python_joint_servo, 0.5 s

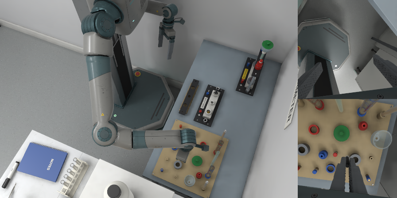R joints 35 55 -49 92 61 -83 27, 552 -454 879, 1 0 -100, 0 -100 0, 8. L joints -34 5 -8 138 -158 98 -121, 200 116 837, 3 -39 -92, 71 -64 29, 128. Torso joints 883. Base. Camera 635 -850 2309, -24 38 -89, 91 41 -6
right.servo_j([0.609, 0.962, -0.849, 1.598, 1.067, -1.452, 0.470])
right.gripper.move(0.008)
left.servo_j([-0.587, 0.084, -0.140, 2.411, -2.760, 1.707, -2.113])
left.gripper.move(0.128)
torso.move(0.883)
base.move(0.000, 0.000, 0.000)

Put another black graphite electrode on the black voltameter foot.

right.servo_j([0.675, 0.772, -0.897, 1.719, 0.974, -1.614, 0.715])
right.gripper.move(0.000)
left.servo_j([-0.588, 0.084, -0.141, 2.412, -2.761, 1.706, -2.113])
